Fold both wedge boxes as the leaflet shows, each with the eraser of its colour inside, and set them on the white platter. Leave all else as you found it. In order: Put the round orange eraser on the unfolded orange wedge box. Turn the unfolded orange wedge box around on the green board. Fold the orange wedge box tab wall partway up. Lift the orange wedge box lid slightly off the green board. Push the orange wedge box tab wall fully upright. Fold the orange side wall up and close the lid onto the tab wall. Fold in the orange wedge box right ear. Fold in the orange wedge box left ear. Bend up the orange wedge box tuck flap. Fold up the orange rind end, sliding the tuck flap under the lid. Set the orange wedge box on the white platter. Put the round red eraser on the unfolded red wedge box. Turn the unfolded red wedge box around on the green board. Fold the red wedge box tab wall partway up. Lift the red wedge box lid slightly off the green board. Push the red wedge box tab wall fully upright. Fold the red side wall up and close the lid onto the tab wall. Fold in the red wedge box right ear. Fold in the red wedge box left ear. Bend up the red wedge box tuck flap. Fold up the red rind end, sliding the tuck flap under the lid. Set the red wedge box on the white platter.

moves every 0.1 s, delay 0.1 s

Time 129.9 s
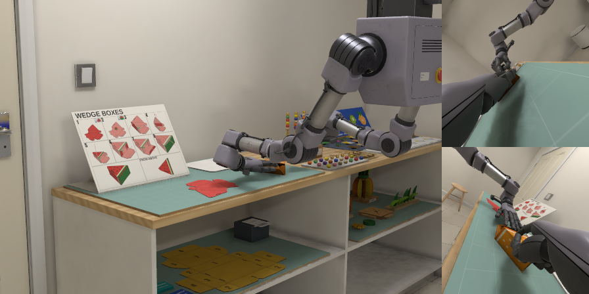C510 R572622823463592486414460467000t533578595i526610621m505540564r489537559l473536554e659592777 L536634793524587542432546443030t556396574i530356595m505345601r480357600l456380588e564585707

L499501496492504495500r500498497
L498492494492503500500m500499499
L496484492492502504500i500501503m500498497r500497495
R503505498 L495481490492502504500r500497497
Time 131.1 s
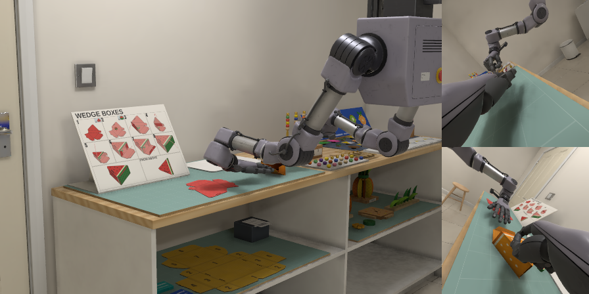C510 R569618822466593487413463467000t533578595i525599624m505540564r489537559l473536554e656592777 L531634774528593525431537438030t556396574i530357597m505345601r480356598l456379587e559586699

R491496500500500499500i501509497 L501512503
Ll500498497
hold
hold
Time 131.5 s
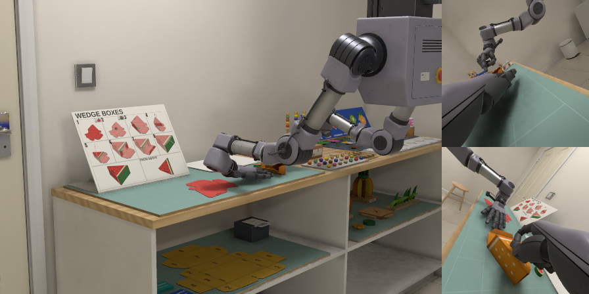C510 R566616822467593487413464467000t533578595i526609622m505540564r489537559l473536554e651591776 L531639775528593525431537438029t556396574i530357597m505347602r480356598l456379587e559585700

Ri500501500
hold
R504501497500501500500 L500497499
R510501493500503501500 L499491498
R515502489500505501500 L498486498
R517502488500506501500 L499483501499501500500
